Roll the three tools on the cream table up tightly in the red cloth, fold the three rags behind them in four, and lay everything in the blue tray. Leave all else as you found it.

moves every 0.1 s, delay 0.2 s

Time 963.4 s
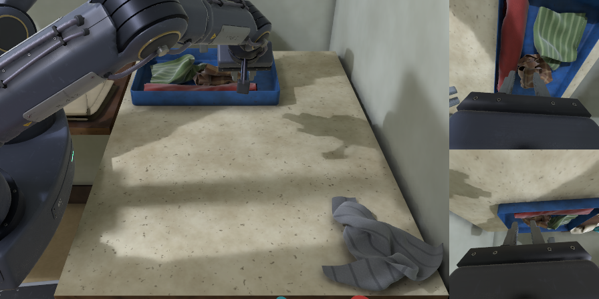C536 R511623487501577564400502499025e474550385 L487623526505600500486501599036e418524512

L501506497501501488500
L501506497501501488500
L502506497500501489500
L502506497500501489500
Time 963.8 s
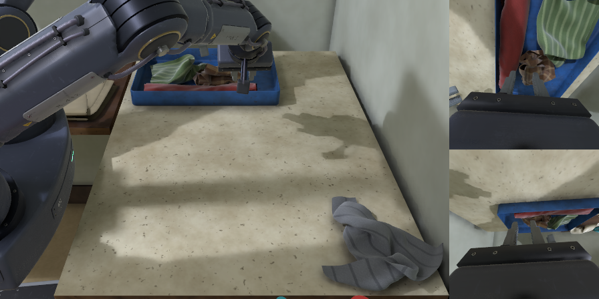C536 R511623487501577564400502499025e474550385 L488626525520598500487502599036e413522512

L502507497500501490500
L502508497500501491500
L503509498500500493500
L504511499500500495500
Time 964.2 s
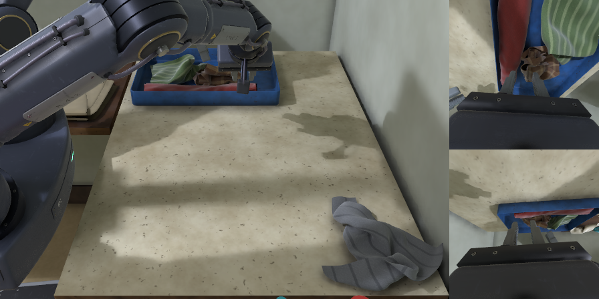C536 R511623487501577564400502499025e474550385 L489629524534594500489504599036e411522514

L505513499
L505513499
L505512498
L504510499
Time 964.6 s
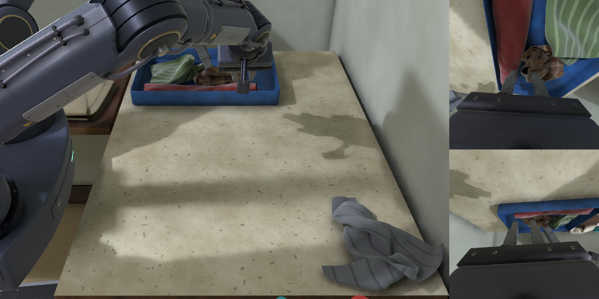C536 R511623487501577564400502499025e474550385 L491635524539592499490505599036e413525516

L502507499
L502503500
L501501499
L500500499
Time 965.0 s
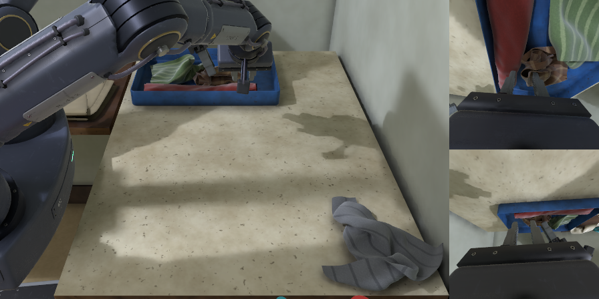C536 R511623487501577564400502499025e474550385 L493638524539592499490505599036e416527517

hold
hold
L499499499500500500493
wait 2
L499499499501500500504
hold
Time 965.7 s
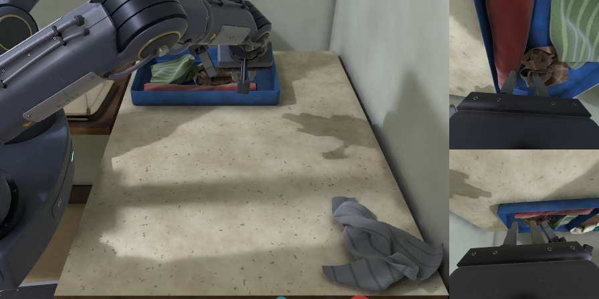C536 R511623487501577564400502499025e474550385 L493639524539592499490505599036e417527517

L499499499500500500493
hold
hold
L499498499500500500504
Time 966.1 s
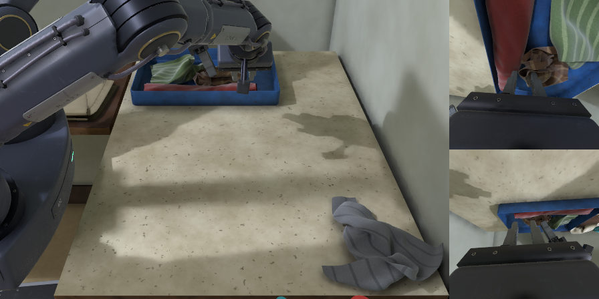C536 R511623487501577564400502499025e474550385 L493639524539592499490505599030e417527517

L499498499500500500493
hold
hold
L500499499500500500504
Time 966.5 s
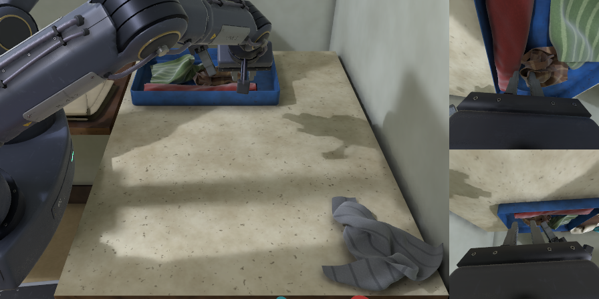C536 R511623487501577564400502499025e474550385 L493639524539592499490505599022e417527517

L500499499500500500494
hold
L499499499
L499499499500500500504
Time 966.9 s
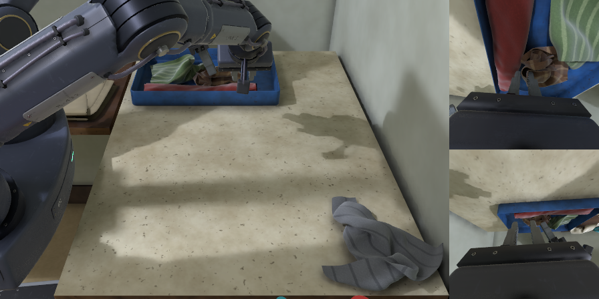C536 R511623487501577564400502499025e474550385 L493639524539592499490505599015e417527517

L499499499500500500497
hold
hold
hold
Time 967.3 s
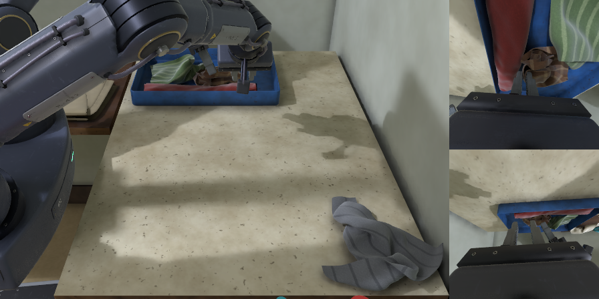C536 R511623487501577564400502499025e474550385 L493639524539592499490505599007e417527517

L499499499501500500497
hold
hold
L499499499500500500504
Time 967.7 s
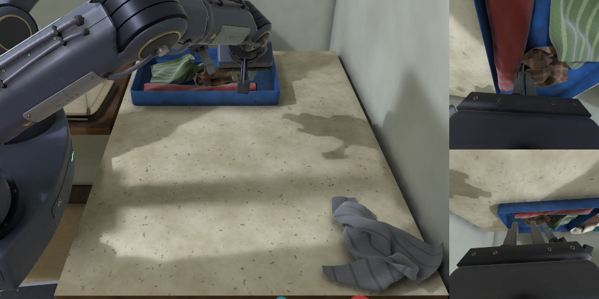C536 R511623487501577564400502499025e474550385 L493639524539592500490505599002e417527517

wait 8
L500497499
L501494499500499500500
L503490499500499501500
L505486499499499502500
L508483498499498503500
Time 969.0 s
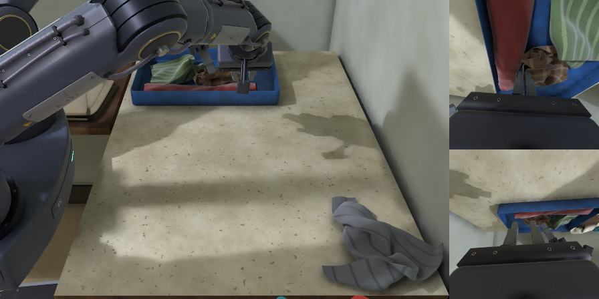C536 R511623487501577564400502499025e474550385 L494637524539592500489505599003e417526516

L510482498499497504500
L512483499499497505500
L514483501499497505500
L515486502499496504500
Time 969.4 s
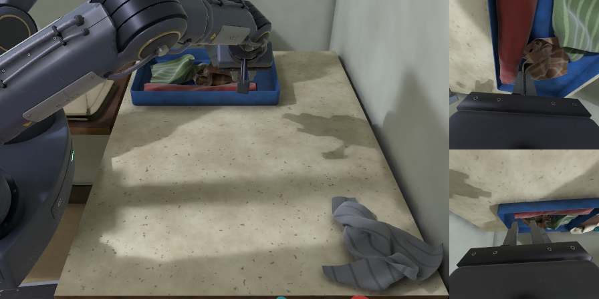C536 R511623487501577564400502499025e474550385 L497631524534594500486506599003e418525514

L516488503499495504500
L516490504499496504500
L515492505499496504500
L513495505499496504500
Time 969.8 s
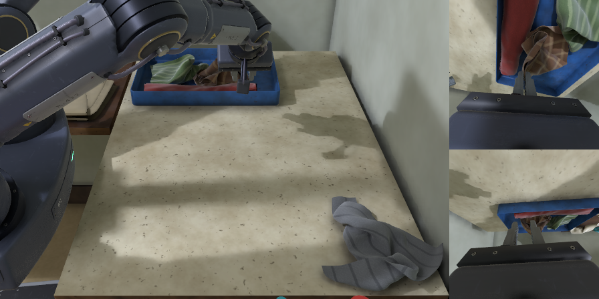C536 R511623487501577564400502499025e474550385 L504626525528596500479506598003e423527513

L513495506500496503500
L512496506500497503500
L511496505500497503500
L507497502
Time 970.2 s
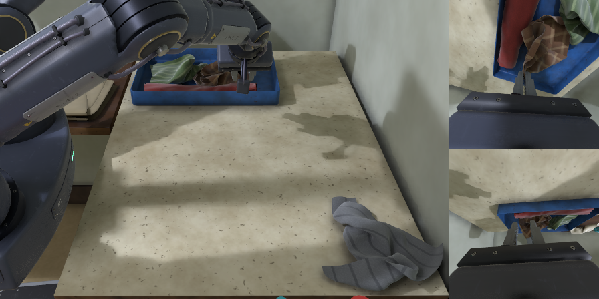C536 R511623487501577564400502499025e474550385 L510624528523597500474506596003e429530513

L504498501500499501500
L501498501
hold
hold
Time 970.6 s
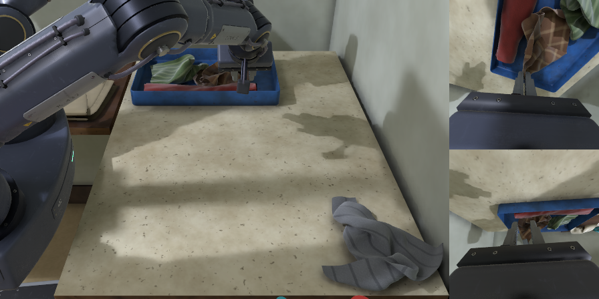C536 R511623487501577564400502499025e474550385 L513623529520598500472506596003e432532513

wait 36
L501499499
L503500500500499500500
L506500502500499501500
L509500503500499502500
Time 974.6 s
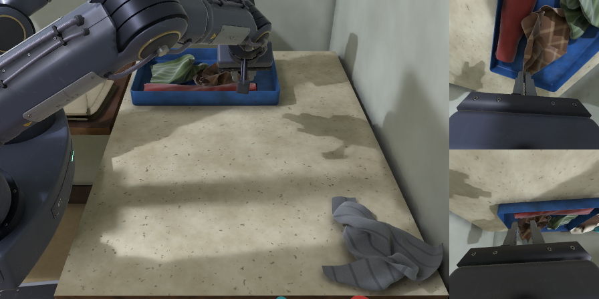C536 R511623487501577564400502499025e474550385 L513623529520598500471506596003e432533513

L513500505500499502500
L515501505500499502500
L515502506500498502500
L515503506500498502500
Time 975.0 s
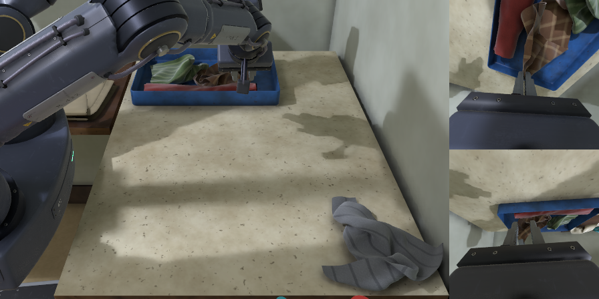C536 R511623487501577564400502499025e474550385 L519624532517599500470505595003e438537513

L515504506501498501500
L515504506501498501500
L514505506501498501500
L514507507501498501500
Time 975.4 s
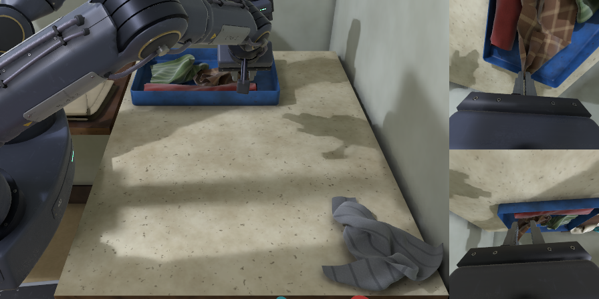C536 R511623487501577564400502499025e474550385 L526626535514599501467504594003e445544513

L514508507502498501500
L514508507502497501500
L514509508
L514511508501498498500
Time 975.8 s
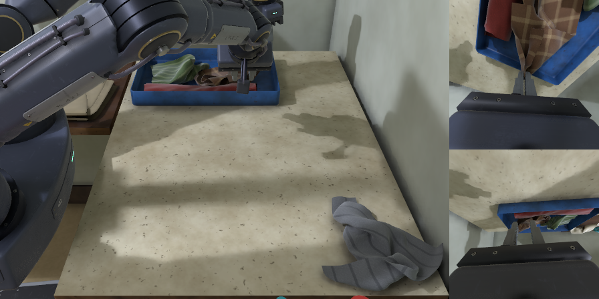C536 R511623487501577564400502499025e474550385 L531630538512599503464502593003e451553511

L513511507
L511508506502499498500
L508506504
L505504502501499499500
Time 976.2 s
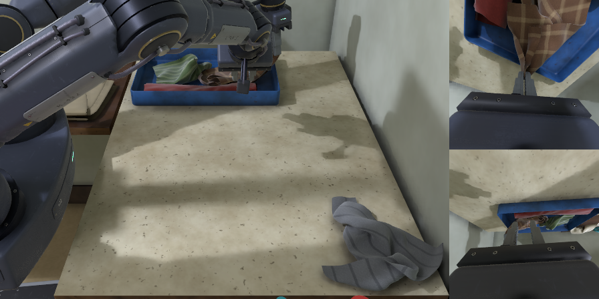C536 R511623487501577564400502499025e474550385 L537634541514599504462502593003e456561511

hold
hold
hold
hold
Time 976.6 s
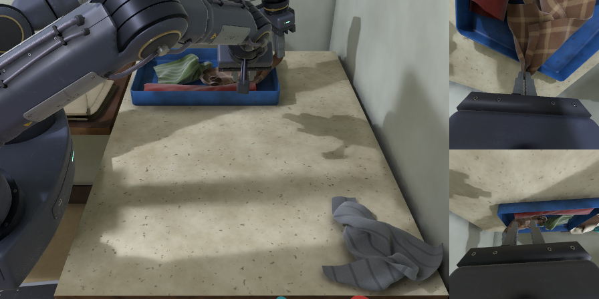C536 R511623487501577564400502499025e474550385 L539636542515599505462501592003e458564510

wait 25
L499500499
L499502499
L499504499
L499505498
L498504498500500499500
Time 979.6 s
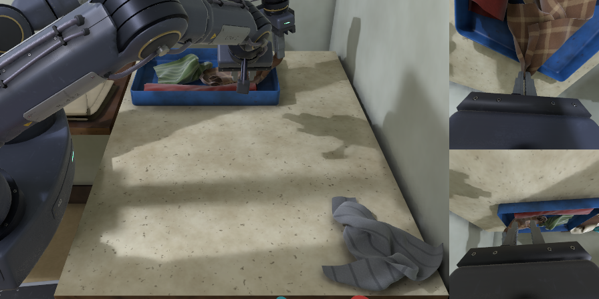C536 R511623487501577564400502499025e474550385 L539637542515599505462501592003e458565510

L498503499
hold
hold
hold
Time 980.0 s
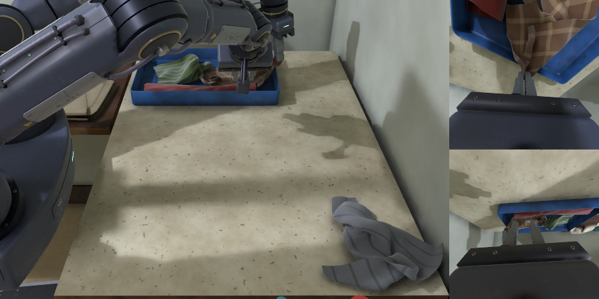C536 R511623487501577564400502499025e474550385 L538638542515599505462502592003e457564511

hold
L499499499500501500523
hold
L499499498500500500500
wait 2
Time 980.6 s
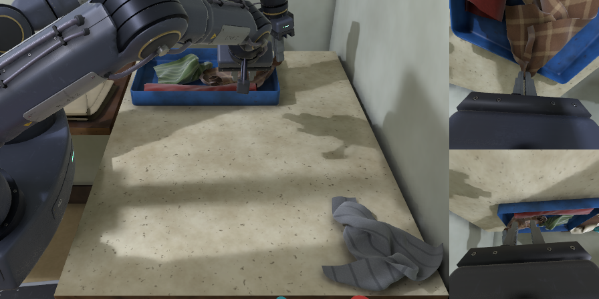C536 R511623487501577564400502499025e474550385 L539638542515599504462502593015e458565511

hold
hold
hold
hold
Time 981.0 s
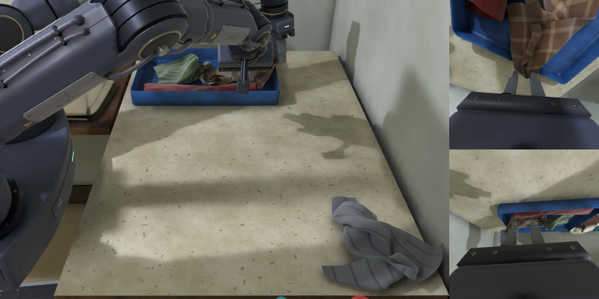C536 R511623487501577564400502499025e474550385 L539638542515599504462502593026e458565511

hold
hold
L498496499
L498493499
L498487499
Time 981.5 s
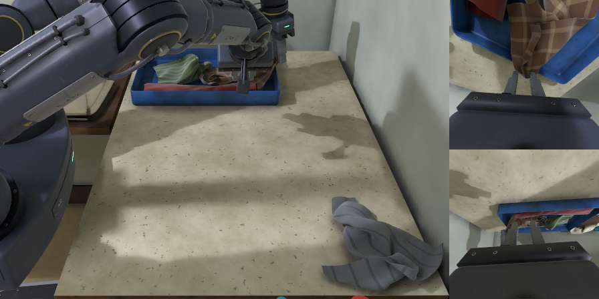C536 R511623487501577564400502499025e474550385 L539638542515599504462502593026e457564511

L497483498
L494479498500501501500
L490477497
L485475497499503502500
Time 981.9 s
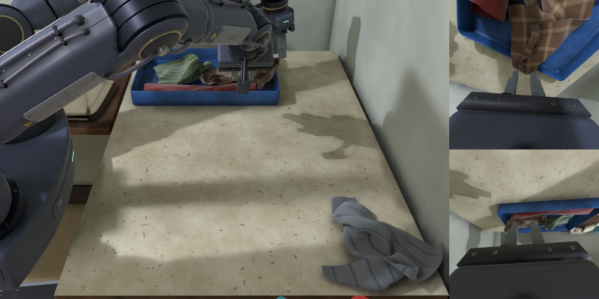C536 R511623487501577564400502499025e474550385 L538633542515599504462502593026e456561510

L480476497499504503500e486482506
L476479498498506503500
L472482498498506504500
L468486498498505505500
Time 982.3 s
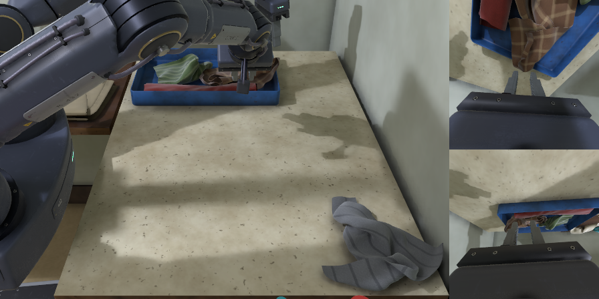C536 R511623487501576564400502499025e474550385 L532624541512599503466501594026e450552513

L467489497499504506500
L467493499500504506500
L471496499500503506500
L478497499500502505500
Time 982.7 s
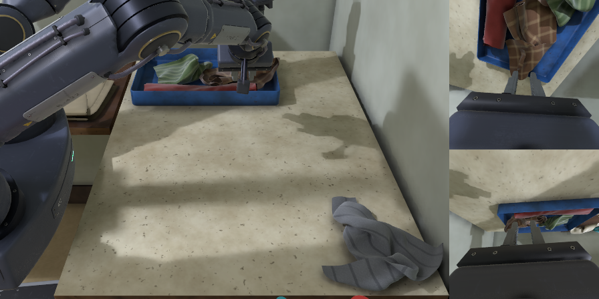C536 R511623487501577564400502499025e474550385 L519619541506600500473501596026e442543514

L487498499
L493499499500501501500
hold
hold
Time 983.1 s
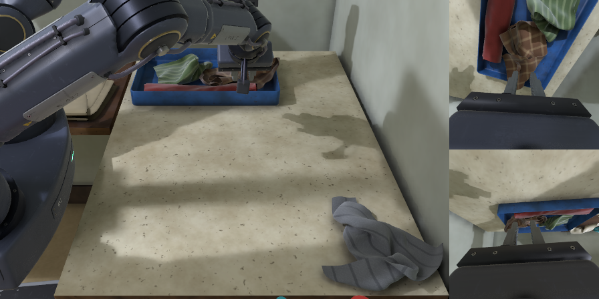C536 R511623487501577564400502499025e474550385 L512618541500600500476500597026e439540515

hold
L498499497501499500503
L496500495501497501500
L493502492503495502500
L490504490504494502500
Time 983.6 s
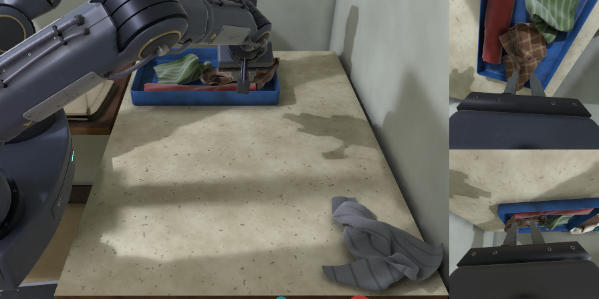C536 R511623487501577564400502499025e474550385 L511619540500600501475499597026e439540514

L488505487505493502495
L486506486505491503500
L486508485506491504500
L486509485506492504506
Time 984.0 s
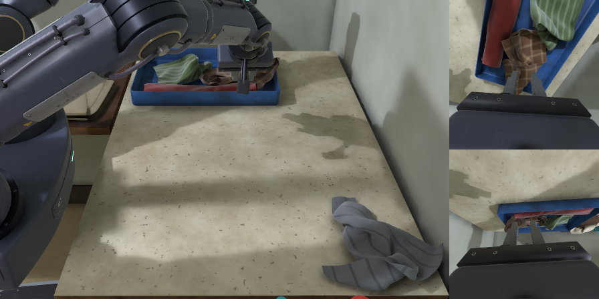C536 R511623487501577564400502499025e474550385 L507621536497600506467493594029e438536511

L487511484506493503500
L488513484507493503500
L489515484507494503500
L490516485506494503500
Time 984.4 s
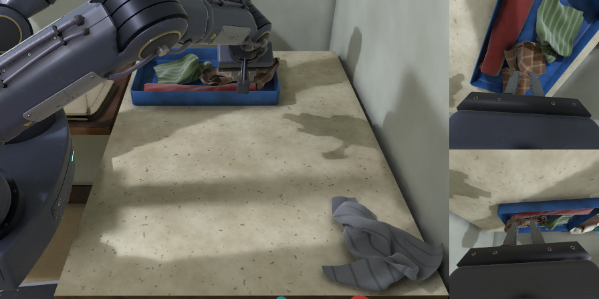C536 R511623487501577564400502499025e474550385 L501626530490598515455482588024e439533507

L491515486506495503500
L492513488505496503500
L494509491504497502500
L496504494502498501500
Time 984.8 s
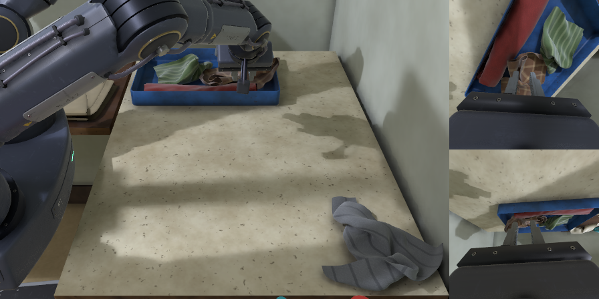C536 R511623487501577564400502499025e474550385 L498632525485596522451474583024e442533502

L497501496
hold
hold
hold
